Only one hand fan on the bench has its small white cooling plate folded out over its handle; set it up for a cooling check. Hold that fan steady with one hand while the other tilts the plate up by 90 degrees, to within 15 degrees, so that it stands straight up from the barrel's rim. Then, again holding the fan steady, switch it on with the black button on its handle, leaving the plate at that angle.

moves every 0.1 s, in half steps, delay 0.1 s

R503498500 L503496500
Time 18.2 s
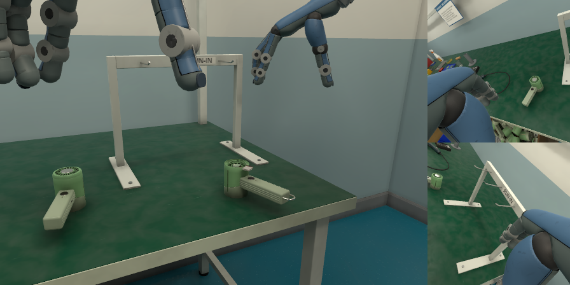C517 R554521471500600500406500533154t526483696i537667699m507668700r478668694e618350459 L473504337500600500594500467154t526517696i537333699m507332700r478331694e564349298

Lt511494502i500495498m500498500
Lt559458501i503476489m500486498r499494498
Lt592411479i506455473m500464493r498481493
R502496499 Lt580372447i509447461m501446481r494454477
Lt517364426i507464470m501443468r494454474
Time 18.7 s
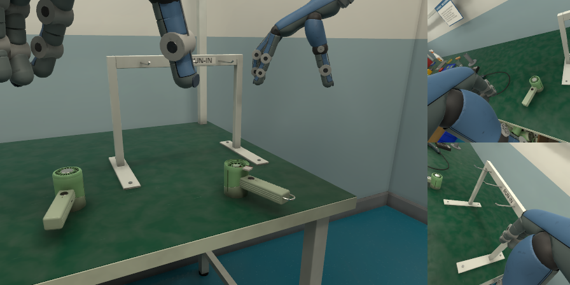C517 R554521471500600500406500533154t526483696i537667699m507668700r478668694e618350459 L473504337500600500594500467139t586478697i540311689m507315698r477324691e564349298

Lt473402441m501469479r494463473
Lt469455474i501491491m500484485r497486487
Lt483488496i501494494m500495495
Lt495507512i502508506m500541526r501520516
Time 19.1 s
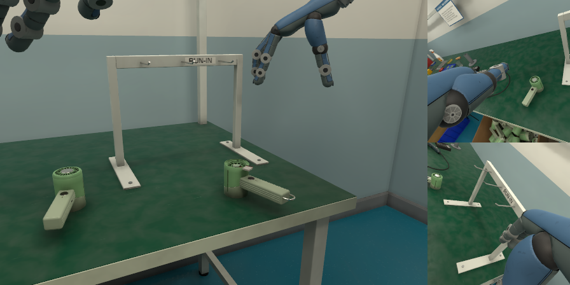C517 R554521471500600500406500533154t526483696i537667699m507668700r478668694e618350459 L473504337500600500594500467044t601340621i546279664m508262670r470274661e564349299

Lt487519522i504522519m500632524r506595532
Lt474528525i504532524m501669461r510655486
Lt463528517i502534521m502622412r510636420
Lt472519508r505566405
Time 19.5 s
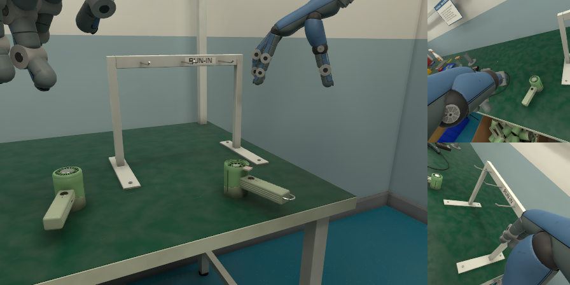C517 R554521471500600500406500533154t526483696i537667699m507668700r478668694e618350459 L473504337501600500594499467000t577362647i550303683m509420665r479408675e564349299

Lt484505500i500515507
Lt497504500m500500489
Rt500501500i500499500m500499500r500499500 Lt500503501m500498492
R501502492500496500500t500509502i500491501m500491500r500491500 L511506504501502502500t501504501
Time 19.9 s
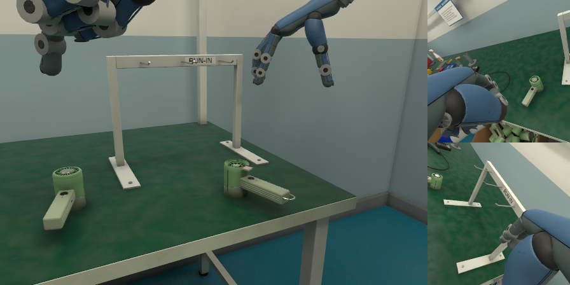C517 R554521471500600500406500533154t526483696i537667699m507668700r478668694e618350459 L473504337500600500594500467000t555373650i550323693m510437610r482440596e564349299

R497508476500490500500t500511502i500488501m500488500r500488500 L525516510503506503500t500502501m500499497
R493518456500480500500t500516501i500486501m500488500r500488500 L544532520505510506500
R487526437500472500500i500488500m500488500r500488500 L562544528505512509500
R481530427500466500500t500509500i500489500m500488500r500488500 L576554535506514510500
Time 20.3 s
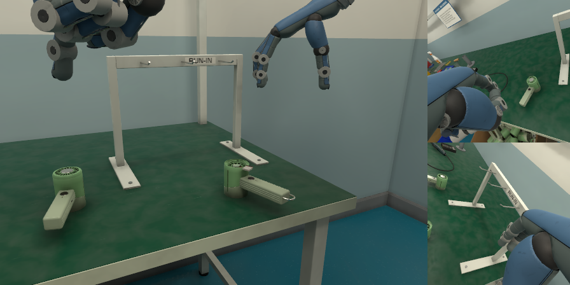C517 R553523467500600500403500526129t527498699i537652700m507655700r478655694e616353460 L477507339498600502593503464000t556376651i550324693m510435603r482440595e562350297

R475530421498462501500t500511500i500489500m500488500r500488500 L583556539506516510500
R469528423500462503500t500511500i500489500m500488500r500488500 L584556541508518509500
R465526424498462501500t500510500i500489500m500488500r500488500 L584556541507518508500
R459526424498462501500t500509500i500496500m500489500r500490500 L587558541507518508500
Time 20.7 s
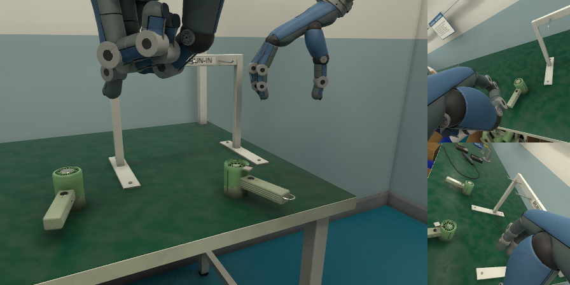C517 R548528454501600501400501505102t527511698i537637700m507639700r478639694e610358461 L490517345491599506589511456000t556376651i550324693m510435603r482440595e557355299

R456524426498462501500t500508500i500495500m500495500r500495500 L585558539507518508500
R452522428497462503500t500502500m500497500r500497500 L584558541507518508500
R451522429497462503500t500502500 L584558541508518506500
R448520432497464503500m500498500 L583558539508518506500
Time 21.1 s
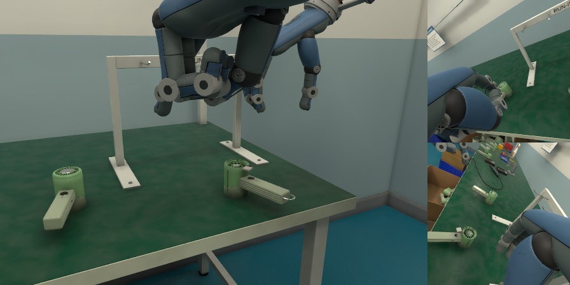C517 R542532443501600501401501485087t527518698i537631700m507632700r478632694e606363462 L502526352486599509584517448000t556376651i550324693m510435603r482440595e552361303

R445520434498464504500t500506500i500497500m500497500 L584560541508518506500
R443520435498464504500t500501500i500499500m500499500 L583560539508518509500
R442520437498462504500m500501500 L583562539508516509500
R442520437497462503500i500501500 L583564539508518509500
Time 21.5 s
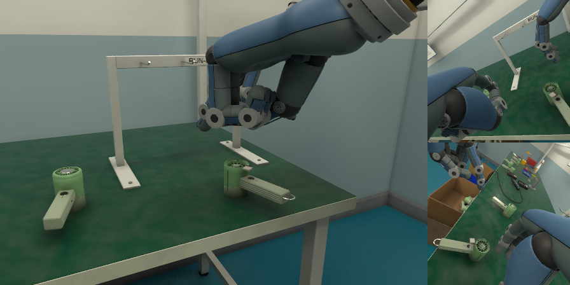C517 R531537430501600501408502461082t527521698i537629700m507629700r478631694e600373467 L517537359482597516576524440000t556376651i550324693m510435603r482440595e542377311

R440520438497464503500m500501500 L580566539507518508500
R441520442497466503500 L574566536507518508500
R445520447497468505500 L567562531507516508500
R453516456497472505500 L557554525505514506500
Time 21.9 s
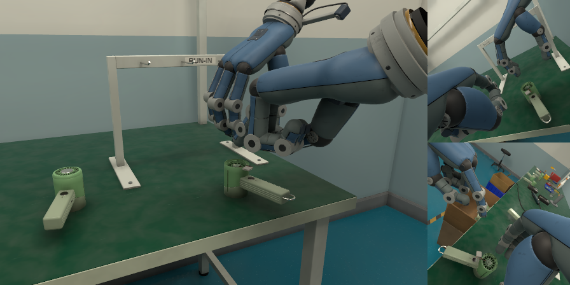C517 R521541420502600501419503442085t527520698i537630700m507630700r478631694e596386475 L529548366478595521569531434000t556376651i550324693m510435603r482440595e535395320

R465514467497478505500 L544544520504510505500
R479508479 L530530513504506502500
R491502489497494503500 L517514507503504500500
hold
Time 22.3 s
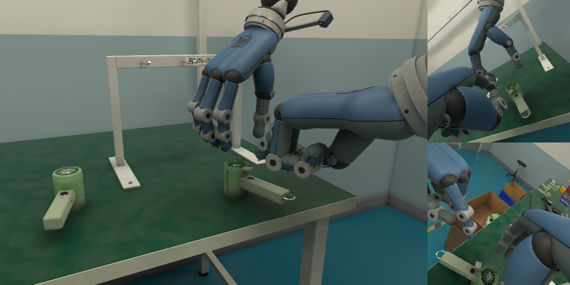C517 R515544415501600501426502433085t527520698i537630700m507630700r478631694e594394479 L535555369476594525564534431000t556376651i551324693m510435603r482440595e533405323

R500496497
L502498499
hold
hold
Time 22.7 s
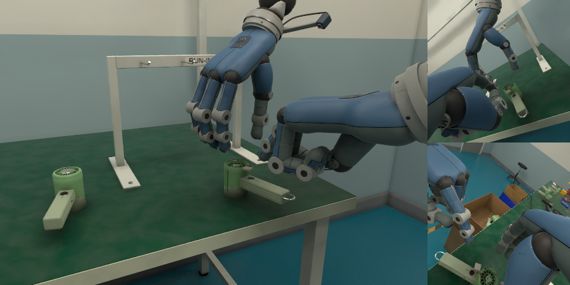C517 R515544414501600500427501432085t527520698i537630700m507630700r478631694e595396481 L536555369477594525564534431000t556376651i550324693m510435603r482440595e533406323

hold
R503494497 L503496500
L504494499
hold
R504496499
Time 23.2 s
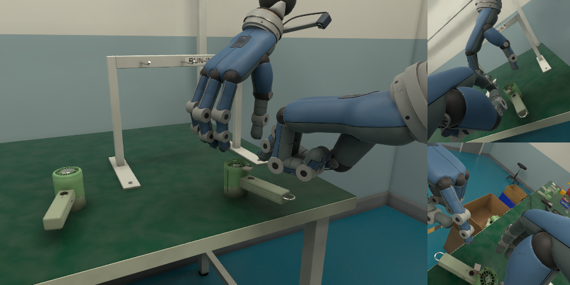C517 R515544414500600500427500432085t527520698i537630700m507630700r478631694e595396481 L536555369477594525564534431000t556376651i550324693m510435603r482440595e533406323

hold
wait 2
R500512497t500504500i500496500m500496500r500496500 L504506507
R500530497i500498500m500499500r500494500 L505516517
R500556497t500503500i500497500m500497500r500497500 L504532529
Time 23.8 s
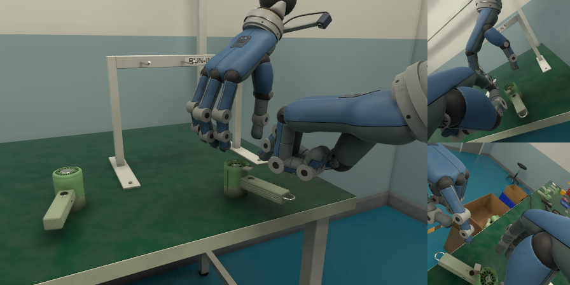C517 R515544414500600500427500432084t527520698i537629700m507630700r478630694e595396481 L536555370477594525564534431000t556376651i550324693m510435603r482440595e533406323

R499570498500502503500t500504500i500495500m500495500r500495500 L502540536
R502574499r500495500 L499546535
R503570497t500504500i500495500m500495500r500495500 L498542531
R503556497t500504500i500496500m500496500r500497500 L497536521
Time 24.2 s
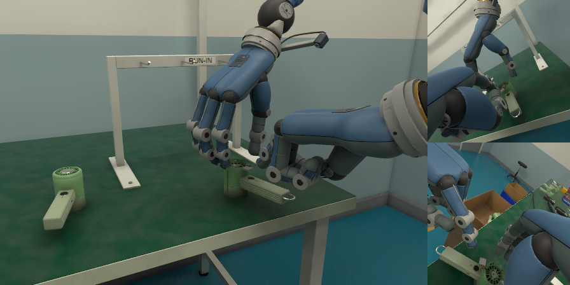C517 R514557414500600500426500433072t527525698i537623700m507624700r478623694e590406479 L536563376477594525564534431000t556376651i550324693m510435603r482440595e533414328

R503544497t500501500i500498500m500499500 L496526514
R502524499t500509498i500494499m500497499
Rt500502500i500499500m500499500 L500504503
Rt500505500i500497500m500498500
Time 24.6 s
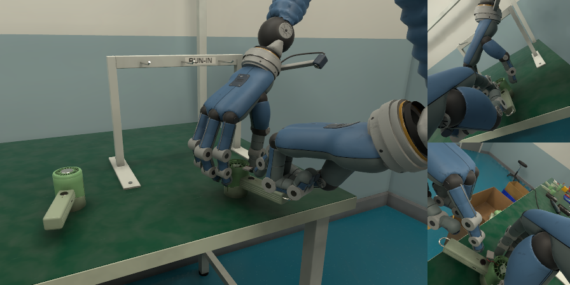C517 R514564414500600500426500433062t527531698i537618699m507620699r478621694e588410479 L536568378477594525564534431000t556376651i550324693m510435603r482440595e532418330

Ri500497500m500497500r500496500
Rt500504500i500495500m500495500r500495500 L502498499498500501500
Rt499504500i500495500m500495500r500495500
Rt499504500i500496500m500496500r500495500
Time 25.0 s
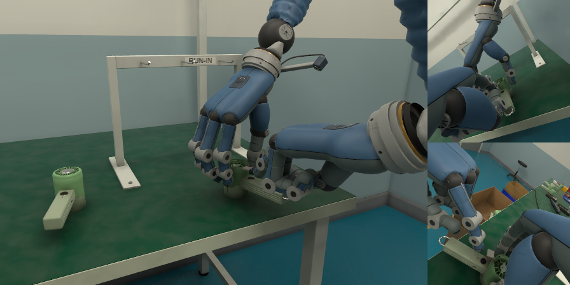C517 R514564414500600500426500433056t527534698i537615700m507617699r478618694e588410479 L536568378477594525564534431000t556376651i550324693m510435603r482440595e532418330

Rt500504500i500495500m500495500r500495500
Rt500499500i500499500r500495500
Rm500496500r500495500
R503498497i500501500m500495500r500495500
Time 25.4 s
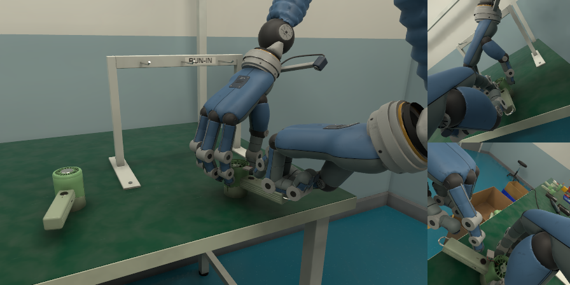C517 R514564414499600500426500433050t526536698i537611700m507611699r478611694e588410479 L535568378476594525564534431000t556376651i550324693m510435603r482440595e533418330

Rt500501500i500499500m500501500
Rt501510498i500495499m500500499
Rt501518497i500491498m500498499
Rt502522495i500488497m500494498
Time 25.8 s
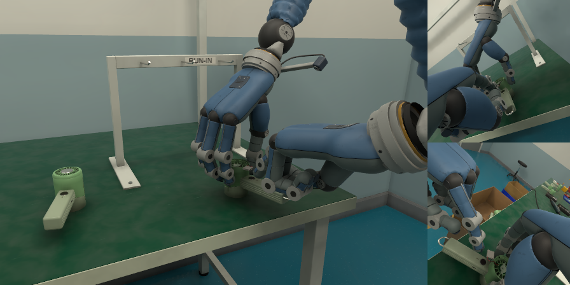C517 R514564414500600500426500433047t527537698i537611700m507611699r478606694e588410478 L535568378476594525564534431000t556376651i550324693m510435603r482440595e533418330

hold
R502498499i500487497m500493498r500499500
R502502499
Rt501519496
hold
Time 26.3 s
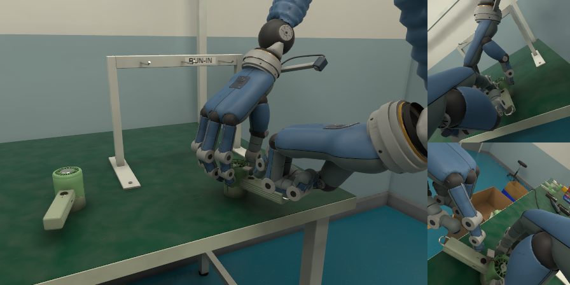C517 R514565414499600500426499433045t527539697i537610699m507610699r478606694e588411479 L536568378476594525564534431000t556376651i550324693m510435603r482440595e533418330

hold
L497504505502500499500
L489510512
L486512515
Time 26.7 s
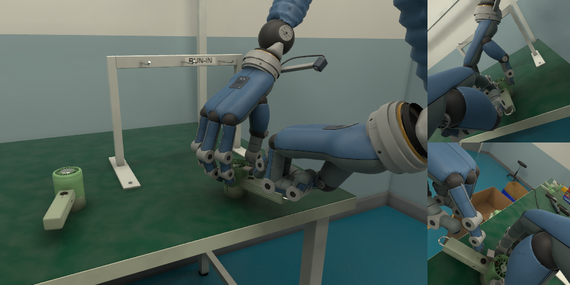C517 R514565414499600500426499433045t527539698i537610699m507610699r478606694e588411479 L535568379477594525564534431000t556376651i550324693m510435603r482440595e533418330

L488508513
L492498509
L494490508
L494482508
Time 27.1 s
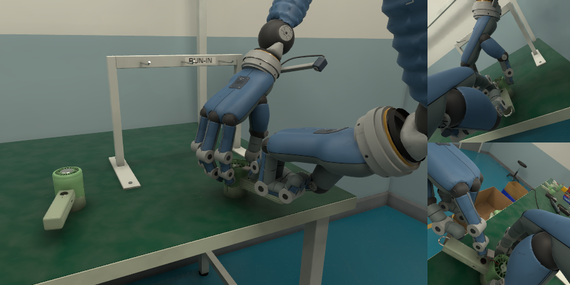C517 R514565414499600500426499433045t527539698i537610699m507610699r478606694e588411479 L533570381477594525564534431000t556376651i551325693m510435603r482440595e533419330

L494478508
L494474508
L494474511
L494476511
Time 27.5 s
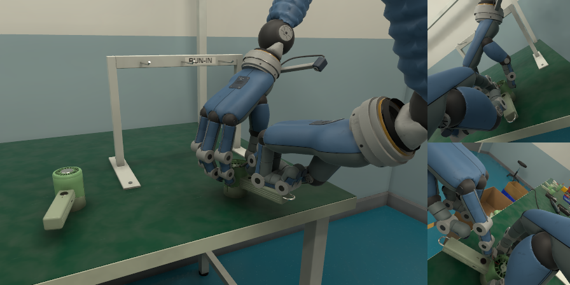C517 R514565414499600500426499433045t527539698i537610699m507610699r478606694e588411479 L532566382477594525564534431000t556376651i551324693m510435603r482440595e533416330

L494480508
L492484507
L494490505
hold
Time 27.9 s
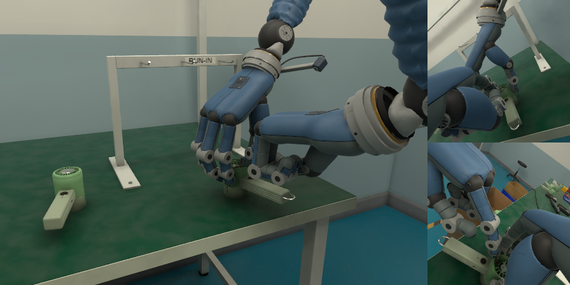C517 R514565414499600500426499433045t527539698i537610699m507610699r478606694e588411479 L530564384477594525564534431000t556376651i551324693m510435603r482440595e534412331

L501498502
L510502499
L519506497
L521516497
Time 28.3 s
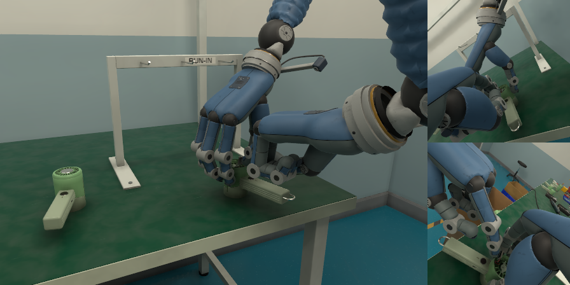C517 R514565414499600500426499433045t527539698i537610699m507610699r478606694e588411479 L530564385477594525564534431000t556376651i551324693m510435603r482440595e534411331

L520524501
L513520502
hold
hold
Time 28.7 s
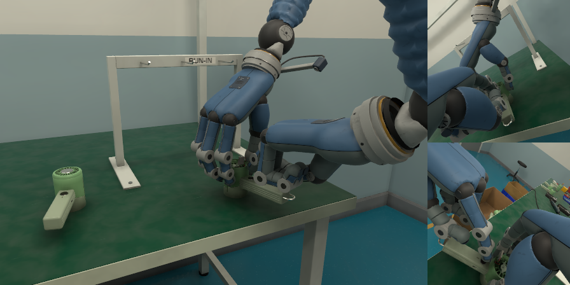C517 R514565414499600500426499433045t527539698i537610699m507610699r478606694e588411479 L533568385477594525564534431000t556376651i551324693m510435603r482440595e534416332

hold
L500504500
L500510500
L500516500
L500518500
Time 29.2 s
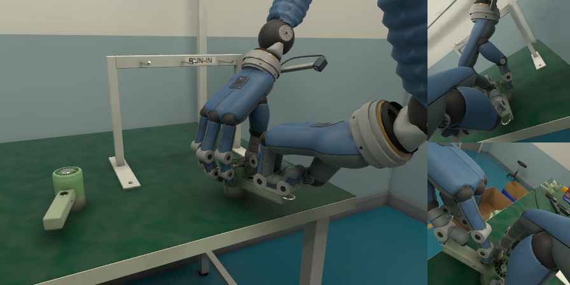C517 R514565414499600500426499433045t527539698i537610699m507610699r478606694e588411479 L533569385477594525564534431000t556376651i551324693m510435603r482440595e534417333

L502516499
L502514499
hold
Li499501500
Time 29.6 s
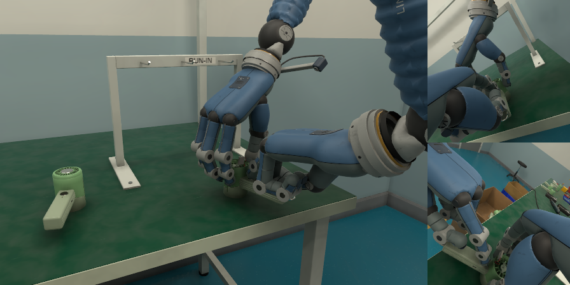C517 R514565414499600500426499433045t526539698i537610699m507610699r478606694e588411479 L533572385477594526564535431000t556376651i551323693m510435603r482440595e533421333

L502492499
L503482497
L505472496i500502501
L506468495
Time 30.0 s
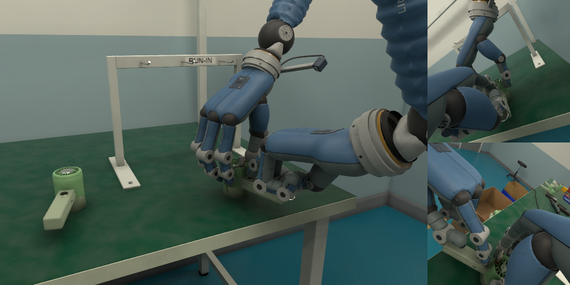C517 R514565414499600500426499433045t526539698i537610699m507610699r478606694e588411479 L533570385477594526564535431000t556376651i550324693m510435603r482440595e534419333

L505474496
L505486496
Li500499500
hold
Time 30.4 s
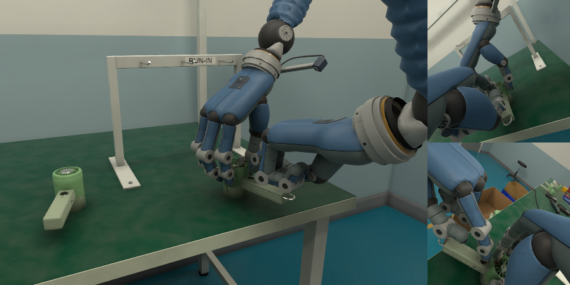C517 R514565414499600500426499433045t526539698i537610699m507610699r478606694e588411479 L534567384477594525564534431000t556376651i550325694m510435603r482440595e534416332

hold
hold
hold
hold
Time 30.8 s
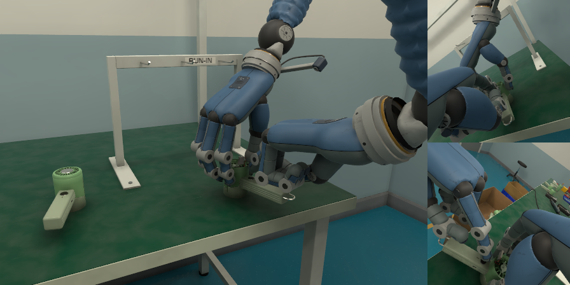C517 R514565414499600500426499433045t526539698i537610699m507610699r478606694e588411479 L534567384477594525564534431000t556376651i550324693m510435603r482440595e534416332

R502496499
hold
hold
hold
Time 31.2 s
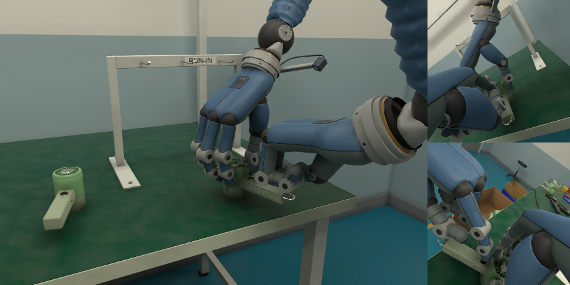C517 R514564414499600500426499433045t526539698i537610699m507610699r478606694e588411479 L534567384477594525564534431000t556376651i550324693m510435603r482440595e534416332

Rt501519496
Rt501509498i499494499m500497499 L506490495
R503498497t500499500i500501500m500501500 L509482489
Rt500498500i500502500m500502500r500502500 L514470482
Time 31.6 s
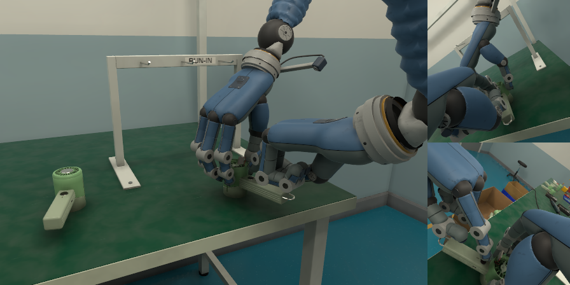C517 R514564414499600500426500433046t526538698i537610700m507610699r478606694e588411479 L534567384477594525564534431000t556376651i550324693m510435603r482440595e534416332

Rt500498500i500503500m500503500r500504500 L516464475
Rt500497500i500504500m500504500r500505500 L516458473
Rt500492500i500508500m500509500r500513500 L515458471
Rt500484500i500516500m500516500r500516500 L513456472
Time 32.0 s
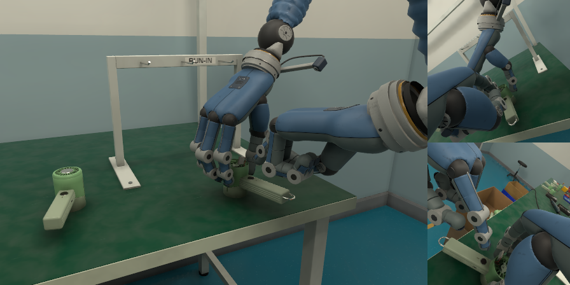C517 R514565414500600500426500433053t526535698i537614700m507614699r478610694e588411479 L536561380477594525564534431000t556376651i550324693m510435603r482440595e534412331

R502492499t500478500i500522500m500520500r500525500 L513456472
R504474499t500479500i500521500m500521500r500524500 L512456471
R507448496 L512456471
R513414494 L509456471
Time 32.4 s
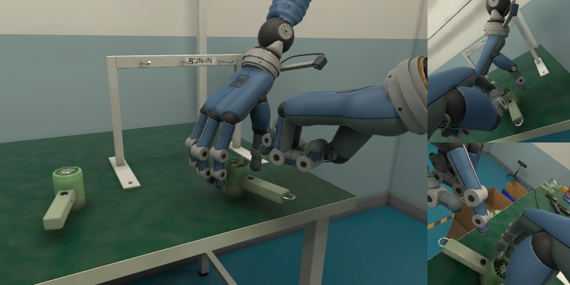C517 R514563414499600500426500433102t526511698i537639700m507638699r478639694e588410479 L538554375477594525564534431000t556376651i550324693m510435603r482440595e535405328

R519388491 L512456471
R529374488 L509456471
R539372484 L509458471
R549384480 L507460472
